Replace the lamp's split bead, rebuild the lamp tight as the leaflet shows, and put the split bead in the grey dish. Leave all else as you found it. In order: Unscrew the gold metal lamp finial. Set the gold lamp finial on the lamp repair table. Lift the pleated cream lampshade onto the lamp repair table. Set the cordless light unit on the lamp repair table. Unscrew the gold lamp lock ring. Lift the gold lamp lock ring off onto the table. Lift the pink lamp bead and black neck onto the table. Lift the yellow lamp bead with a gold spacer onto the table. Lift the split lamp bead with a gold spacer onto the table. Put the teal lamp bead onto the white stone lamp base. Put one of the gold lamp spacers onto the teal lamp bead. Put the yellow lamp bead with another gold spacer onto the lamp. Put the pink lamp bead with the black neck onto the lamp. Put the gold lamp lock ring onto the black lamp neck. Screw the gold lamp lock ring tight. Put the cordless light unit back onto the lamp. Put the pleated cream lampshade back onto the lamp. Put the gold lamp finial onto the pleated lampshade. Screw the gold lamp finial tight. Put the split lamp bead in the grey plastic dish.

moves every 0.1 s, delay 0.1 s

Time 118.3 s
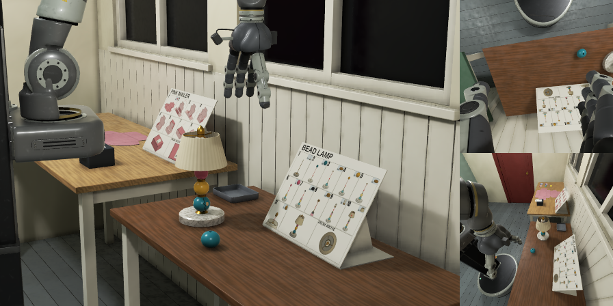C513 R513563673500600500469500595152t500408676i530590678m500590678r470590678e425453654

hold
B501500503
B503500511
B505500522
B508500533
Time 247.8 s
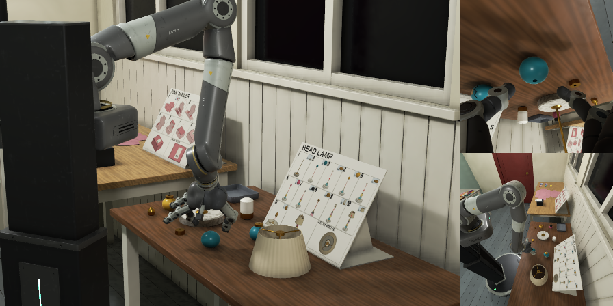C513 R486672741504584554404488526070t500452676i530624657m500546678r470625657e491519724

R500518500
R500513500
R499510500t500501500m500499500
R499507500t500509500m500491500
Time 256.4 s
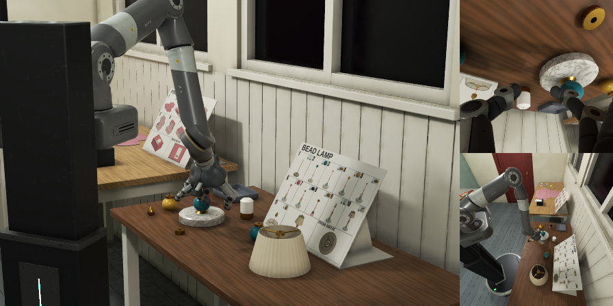C513 R493664777520585549412493548046t500463675i530625657m500533678r470625657e453511756

R545491475498506497500t500501500i500500499m500499500r500499500
R544492472499506497500t500504500i500502498m500494499r500500499
R540495469499506497500t500498501i500507494m500502501r500503497
R534499470498504498500t500500501m500502501
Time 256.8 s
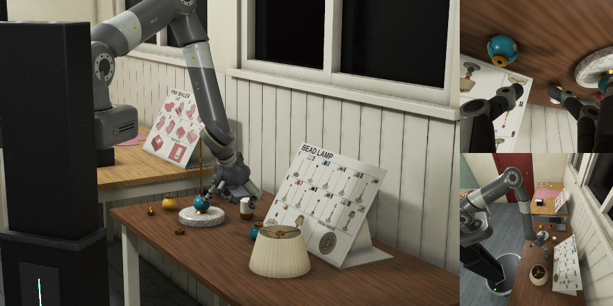C513 R513660765528585545417498556038t500467675i530619662m500528677r470622659e461509750

R525503475499503499500m500504501
R516506483
R507508490499501499500
hold
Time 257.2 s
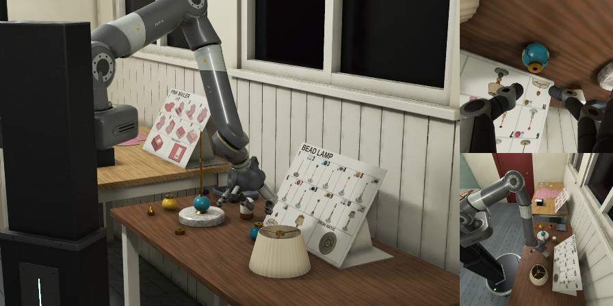C513 R522662755531585543419499559042t500466676i530624657m500531678r470625657e469511745

hold
hold
R500501500
R499507499
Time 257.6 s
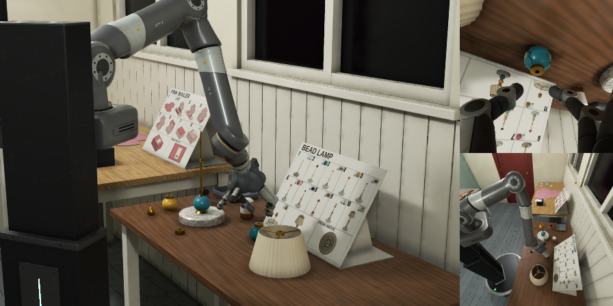C513 R523663754531585542419500559042t500466676i530624657m500532678r470625657e469512746

R498513499
R499517499
R499518499
R500515499
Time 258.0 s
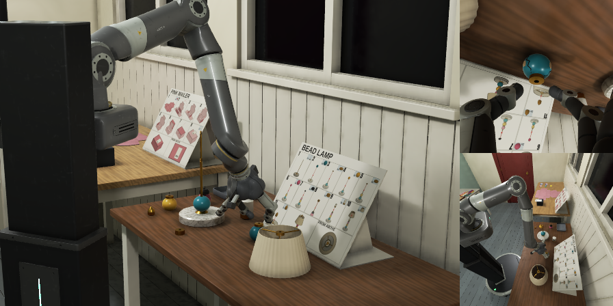C513 R522669754531585542419500559042t500466676i530624657m500532678r470625657e471517747

R500511500t500505500m500496500
R499506500t500512500m500488500
R500501500t500512500
Rt500501500m500499500
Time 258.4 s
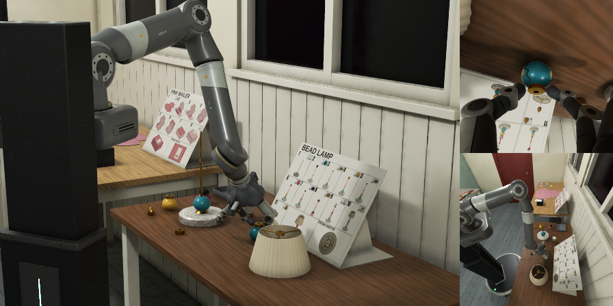C513 R522673754531585542419500559026t500474676i530624657m500523678r470625657e472522748

Rt500504498i500499501m500495498r500497503
Rt500506497i500495504m500490496r500493506
Rt500509497i500491508m500487496r500493506
Rr500492506
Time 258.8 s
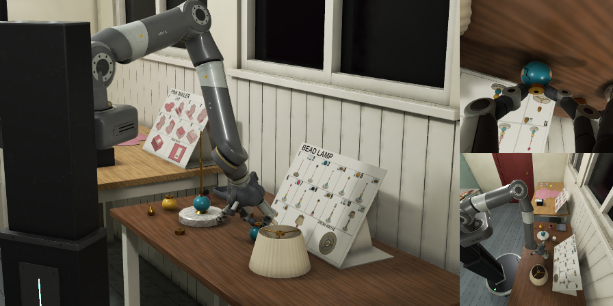C513 R522673754531585542419500559023t500476675i530620661m500522677r470620661e472522748

Ri500492506r500492506
R500499500i500492506r500492506
R500493500500499500500i500492506r500492505
R500485500i500492505r500492505
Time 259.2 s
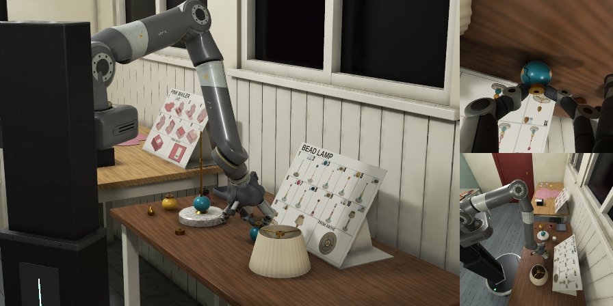C513 R522672754531585542419500559023t500476675i530612667m500522677r470612667e472522748

R499473501500499500500i500496503r500492505
R496464503500498500500r500492505e487467496
R493456507500497500500i500498501r500492505e481458494
R489452512500496500500i500501499r500494503e478454490
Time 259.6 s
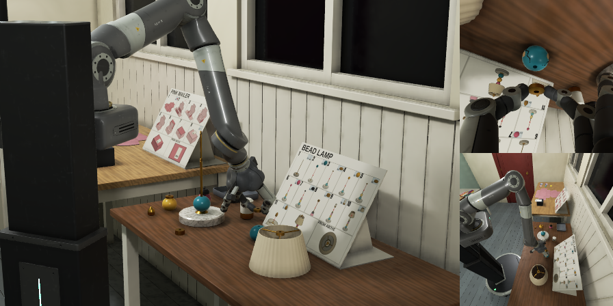C513 R521659755531585543418501557022t500476675i530607671m500522677r470602673e468512746

R487452515500495500500e476454488
R483454519500495501500e473456487
R481455522500495501500i500505497r500498500
R479457524500495500500
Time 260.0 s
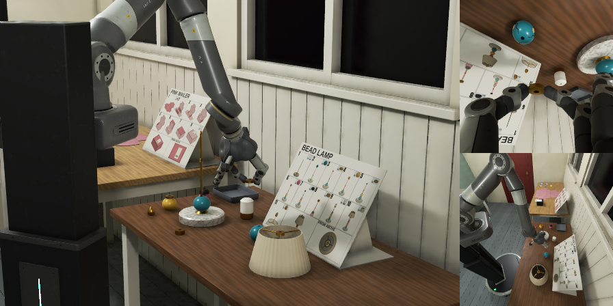C513 R514638762527585546414500551022t500476675i530603673m500522677r470597675e457491741

R477460525500495500500r500498501
R476462527500495500500
R475463529500495501500
R474465530500496501500
